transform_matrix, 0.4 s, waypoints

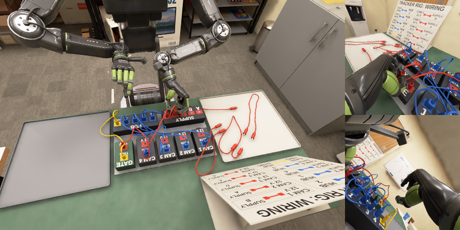R 496 -85 173, 85 -14 -51, 53 29 80, 19, tips 15 23 124, 15 70 125, 6 44 75, -10 40 66, -22 39 59. L 548 92 72, 63 -30 -72, -48 -88 -5, 2, tips 18 -34 106, 18 -58 109, 7 -45 63, -10 -43 56, -22 -42 51. Base. Camera 918 -28 625, -54 16 -82, 21 98 5
right matrix: -0.035 0.532 0.846 0.496 0.948 0.287 -0.141 -0.085 -0.318 0.797 -0.514 0.173; gripper: 0.019; thumb: 0.015 0.023 0.124; index: 0.015 0.070 0.125; middle: 0.006 0.044 0.075; ring: -0.010 0.040 0.066; little: -0.022 0.039 0.059
left matrix: 0.616 -0.478 0.626 0.548 -0.376 -0.877 -0.300 0.092 0.692 -0.051 -0.720 0.072; gripper: 0.002; thumb: 0.018 -0.034 0.106; index: 0.018 -0.058 0.109; middle: 0.007 -0.045 0.063; ring: -0.010 -0.043 0.056; little: -0.022 -0.042 0.051
base: 0.000 0.000 0.000

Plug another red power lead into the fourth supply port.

right matrix: -0.035 0.532 0.846 0.496 0.947 0.287 -0.142 -0.085 -0.319 0.796 -0.514 0.173; middle: 0.006 0.043 0.075; ring: -0.010 0.040 0.065; little: -0.022 0.039 0.060
left matrix: 0.613 -0.478 0.630 0.548 -0.381 -0.876 -0.295 0.093 0.693 -0.059 -0.719 0.069; gripper: 0.000; thumb: 0.018 -0.039 0.103; index: 0.019 -0.051 0.105; middle: 0.007 -0.044 0.063; ring: -0.010 -0.043 0.055; little: -0.021 -0.041 0.051
